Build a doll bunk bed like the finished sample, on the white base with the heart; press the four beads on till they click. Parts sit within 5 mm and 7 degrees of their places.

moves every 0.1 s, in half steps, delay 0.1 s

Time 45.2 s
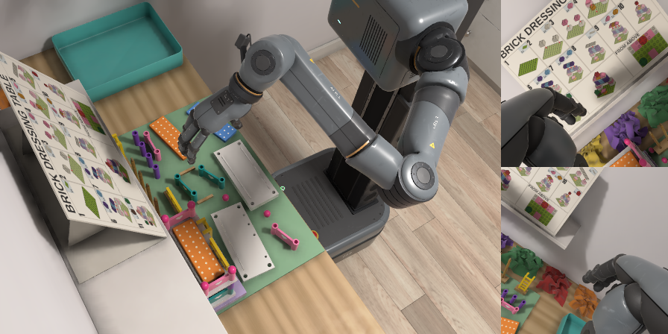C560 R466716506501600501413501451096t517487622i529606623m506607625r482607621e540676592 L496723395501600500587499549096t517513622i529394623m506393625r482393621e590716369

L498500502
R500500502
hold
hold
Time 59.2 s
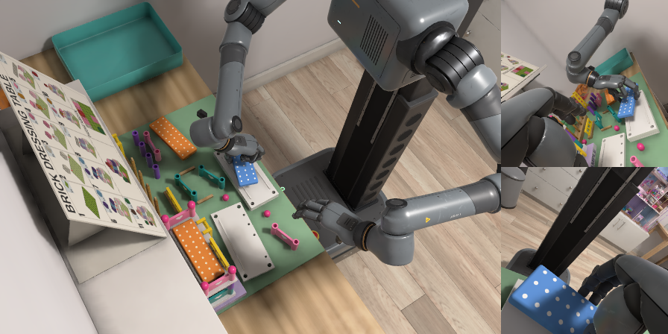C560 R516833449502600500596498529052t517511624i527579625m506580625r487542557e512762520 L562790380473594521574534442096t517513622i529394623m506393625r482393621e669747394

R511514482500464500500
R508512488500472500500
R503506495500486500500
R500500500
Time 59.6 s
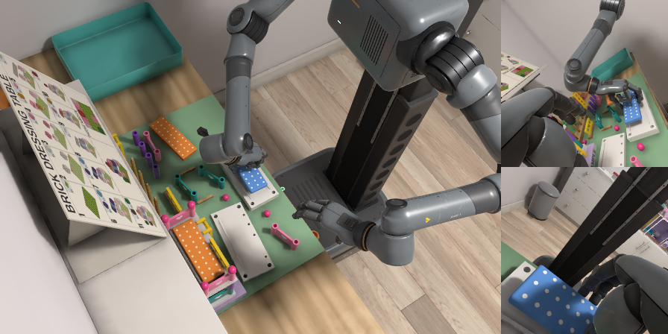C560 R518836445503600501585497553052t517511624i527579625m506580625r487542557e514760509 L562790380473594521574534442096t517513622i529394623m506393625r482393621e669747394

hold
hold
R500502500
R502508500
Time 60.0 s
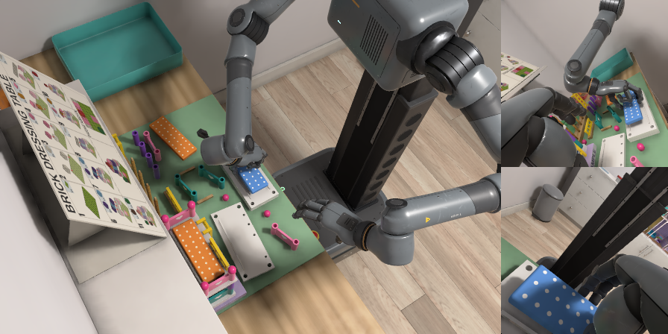C560 R518836445502600501585497553052t517511624i527579625m506580625r487542557e514760509 L562790380473594521574534442096t517513622i529394623m506393625r482393621e669747394

R502512500498500500500
R502512500
R502510500498500502500
R502510500
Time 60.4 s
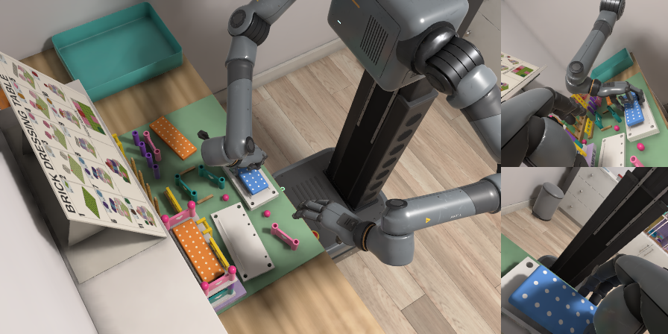C560 R519838445502600500585498553052t517511624i527579625m506580625r487542557e515761509 L562790380473594521574534442096t517513622i529394623m506393625r482393621e669747394

R500510502
R500510502
R500506500
hold
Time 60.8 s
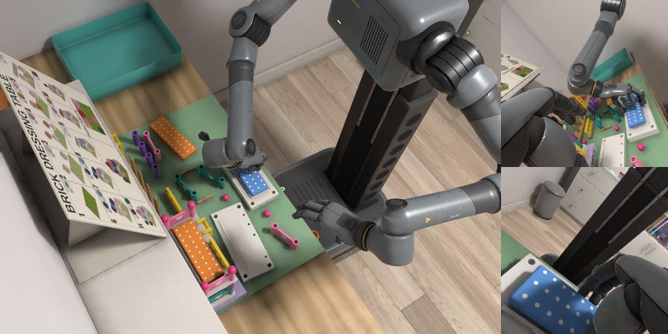C560 R519840445501600500585499553052t517511624i527579625m506580625r487542557e516761508 L562790380473594521574534442096t517513622i529394623m506393625r482393621e669747394

R500500500
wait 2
Rt501509500i500495500m500495499r500501499
Rt500502500i500499500m500499500r500500499
Rt500499500i500501500m500501500r500499500
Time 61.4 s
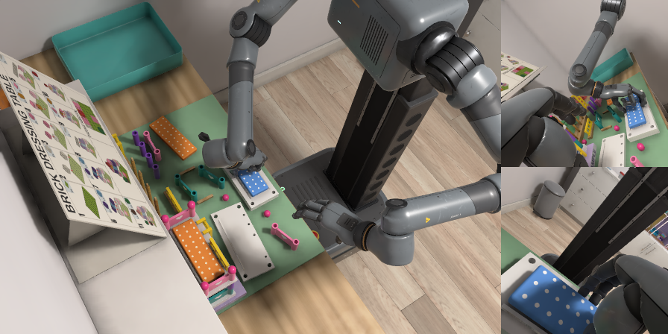C560 R519841445501600500585499553054t517510624i527580625m506580625r486543557e516761508 L562790380473594521574534442096t517513622i529394623m506393625r482393621e669747394

Rt500499500i500502500m500502500r500499501
Rt500499500i500502500m500502500
Rt500498500i500502500m500503500
Rt500494500i501507500m500507500r500500502
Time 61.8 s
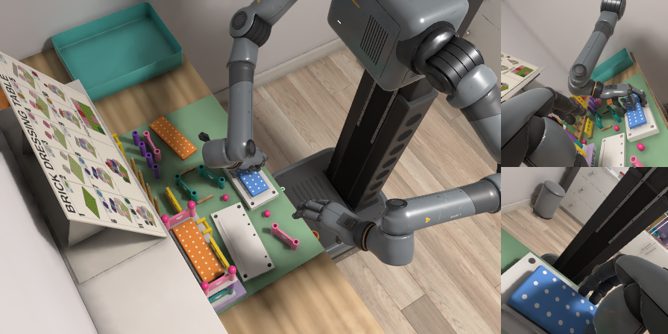C560 R519841445501600500585499553058t517508624i527582625m506583625r487542557e516761508 L562790380473594521574534442096t517513622i529394623m506393625r482393621e669747394

Rt500494500i501509500m500509500r500499505
Rt500496500r500498506
Rr500499506
R500496500r500500504
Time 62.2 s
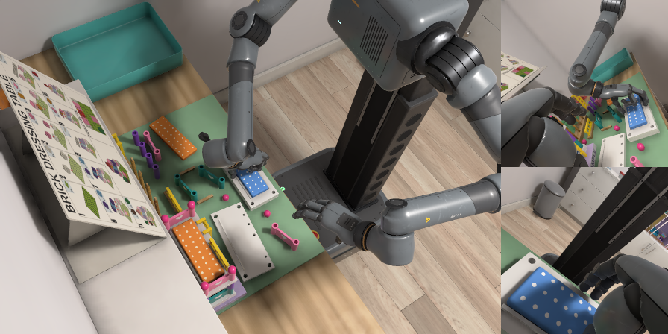C560 R519841445501600500585499553072t517502624i528591625m506591625r487540564e516761508 L562790380473594521574534442096t517513622i529394623m506393625r482393621e669747394

R500486500r500500503
R500476500
R500474500r500500501
R498478500
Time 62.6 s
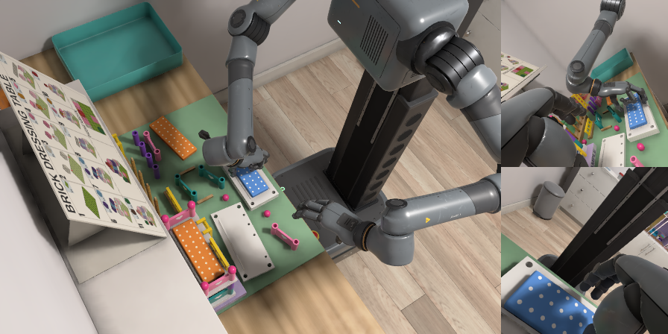C560 R519837445501600500585499553073t517502624i528591625m506591625r487540566e515761509 L562790380473594521574534442096t517513622i529394623m506393625r482393621e669747394

hold
R500496500
hold
hold
R498494500500516500500t500503500i500496500m500496500
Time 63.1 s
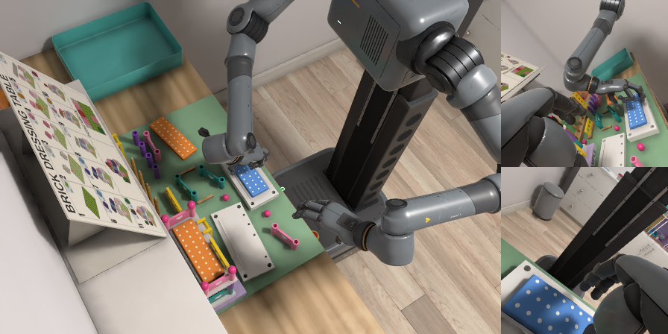C560 R519835445501600500585499553073t517502624i528591625m506591625r487540567e514760510 L562790380473594521574534442096t517513622i529394623m506393625r482393621e669747394

R496488499500532500500t500509500i499490500m500491500
R492486502500538500500t500511500i499488500m500488500
R490486502500538500500t500511500i499488500m500488500
R488488500500536500500t500510500i499488500m500488500
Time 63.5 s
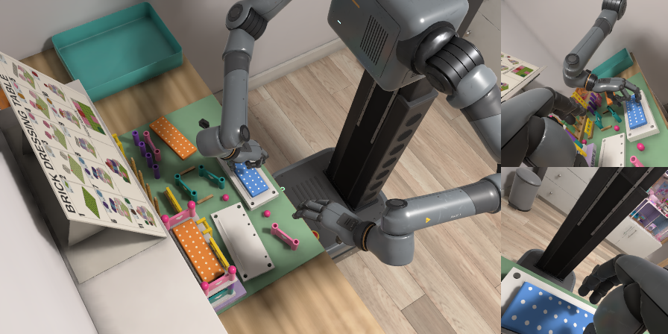C560 R517832445501600500595499530050t517512624i526579625m506579625r487540567e513761516 L562790380473594521574534442096t517513622i529394623m506393625r482393621e669747394

R487490498498536498500t500509500i500495500m500494500
R487490498498538500500t500508500i500495500m500494500
R488490500500538500500t500501499m500497499
R486490501500536500500t500500499m500498500
